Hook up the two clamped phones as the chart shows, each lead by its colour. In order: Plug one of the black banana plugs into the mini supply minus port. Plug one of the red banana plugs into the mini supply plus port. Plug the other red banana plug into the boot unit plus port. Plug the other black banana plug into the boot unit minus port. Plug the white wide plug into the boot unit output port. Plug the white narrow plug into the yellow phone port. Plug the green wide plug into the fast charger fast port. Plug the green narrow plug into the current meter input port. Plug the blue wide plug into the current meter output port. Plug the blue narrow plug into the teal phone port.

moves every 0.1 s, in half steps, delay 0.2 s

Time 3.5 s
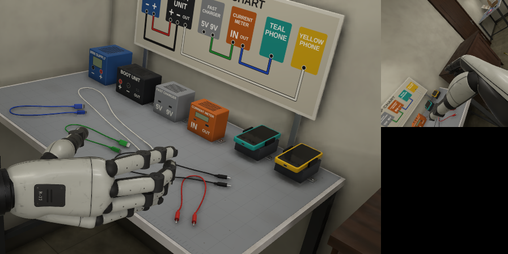C526 R488590416539508592592494462136t521485675i530648677m506649678r482650673l460647646e393519431

hold
R499500501i499500500m500498500
Ri497500500m500473498r500485502l500497502
Ri494500500m501437479r501441491l502469509
Ri493500499m502425446r502418458l509424494
Rm503449441r503434425l510416453
Rm502481461r502473443l505453435
R501498501r501495475l502490452
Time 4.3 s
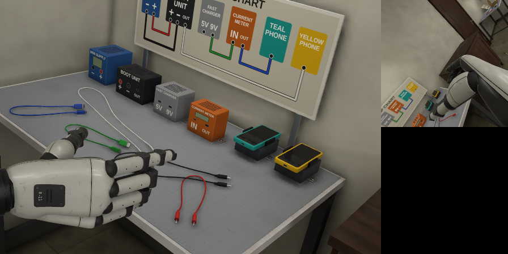C526 R488590416538508592592494462102t521484675i523645677m507571636r484570642l467582647e393519431

Rm500499492l500501485
Rm500500493r501500497l501500497
Rr501500497l501500497 B501505500
Rr500500497l501500497 B504518500
Rr500500497l500500498 B507533500
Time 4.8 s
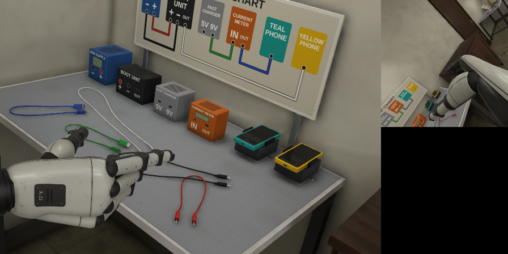C526 R488590416539508592592494462097t521484675i522643678m509562606r486556599l470555588e393519432

B509544500
Rr500501498 B509547500
Rr500501498 B508541500
B506527501
hold
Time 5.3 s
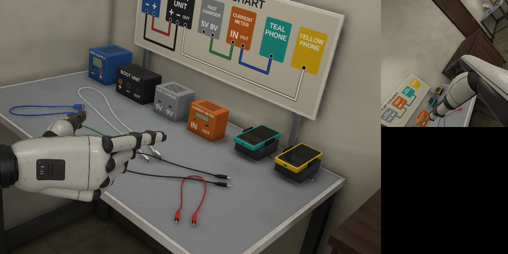C526 R482590436538508592592494462097t521484675i522643678m509562605r486557595l470555585e387519453

hold
hold
hold
hold
R501504521506490511500t500503501i500499500
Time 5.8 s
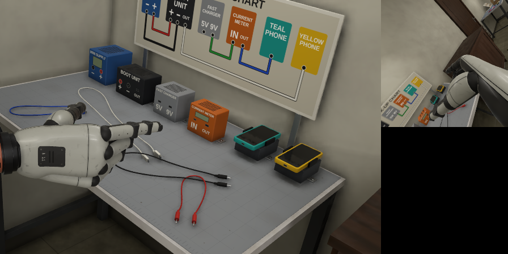C526 R482590440538508592592494462097t521484675i522643678m509562605r486557594l470555585e387519455

R506510540511482523500t500508501i500493500
R507512547513480527500t500511501i500492499
R503510545510478527500t500512500i500492499
R501510544508478528500t500512500i500491500
R503510542508480528500t500512500i500488500
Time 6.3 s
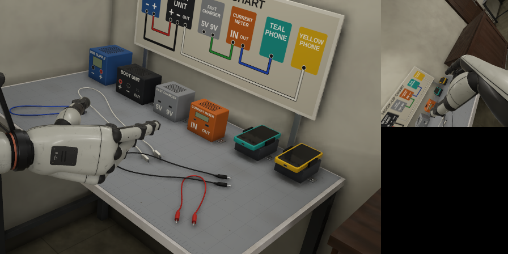C526 R482592449525505597596512475081t522495677i522633678m509562605r486557594l470555585e389519456

R500512542507482530500t500513500i500489500
R499512541506482531500t500512500i500489500
R497510540506482531500t500511500i500488493
R497510540503484531500t500509496i500488487
R496510538501484533500t500509490i502489480
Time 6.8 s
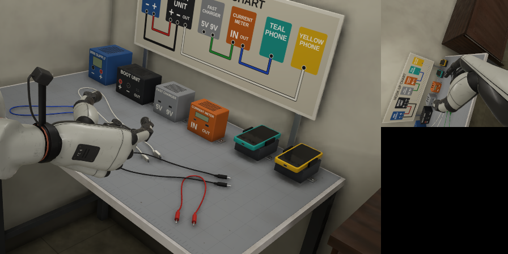C526 R481595461505501600591540495052t522515677i522615678m509562605r486557594l470555585e391520457

R494512537500484531500t501510483i502490486
R493512535499486533500t500505488i501490493
R493512535496486533500t501504490i501490499
R493512533494486531500t501508494
R493512530493486533500t502511496i501495500
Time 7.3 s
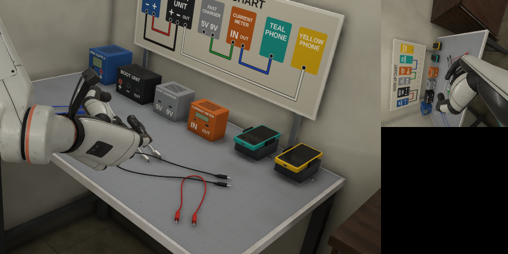C526 R479598471491498600574567508028t522529660i524595656m509562605r486557594l470555585e393520458

R492512528492488534500t501510498i500496500
R492512528490488533500
R490512527489488531500t500502500i500498500
R490512524486490531500t500501500
R490514521483490531500t500502500
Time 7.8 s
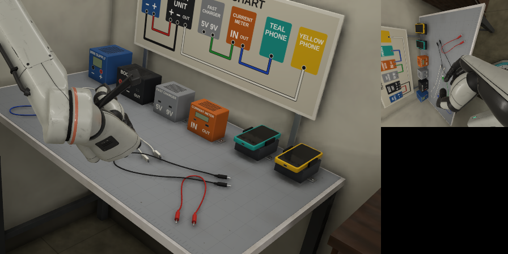C526 R477601478481500598551586510012t524542654i525588657m509562605r486557594l470555585e396520460

R492514520482490530500t500504500
R493514518480492528500t501502499i501496498r500500499l500501499
R492514517480492528500t500501500i500499500r499500500
R493514513479494527500t500502499i500497499r500500499
R494516511475494525500t500505498i500495498m500500496r500500496l501500497
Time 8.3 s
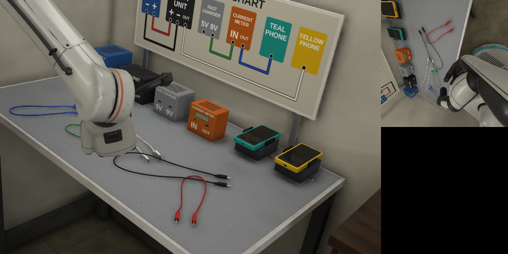C526 R474606485471509595520598497007t525545654i526586656m509562605r486557594l470556584e399521462

R496514510473494524500t500501500i500501500m500500501r500500501l500500501
R497516508472494523500r500500502
R499518504470496518500
R503516503469498517500t500499501
R504516501467498516500
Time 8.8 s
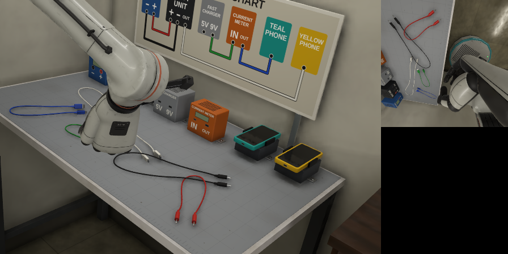C526 R472612487463524590496596473005t524547654i525587656m509561605r486557594l469556585e402521465

R506518500467498513500
R508518500466498511500
R513520499466498508500
R517520497466500506500
R520522497465500504500
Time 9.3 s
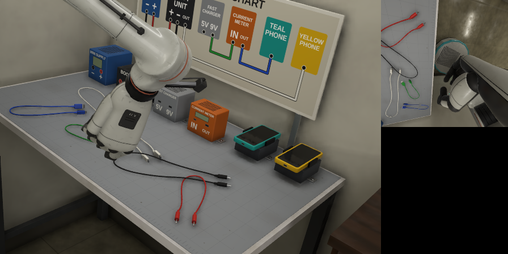C526 R474618486458546579484582444006t524546655i525587656m509562606r486557594l469556585e407523468

R523522497463500500500
R527522499463502497500
R531522500465502493500
R535524501465502490500
R540524503466502486500
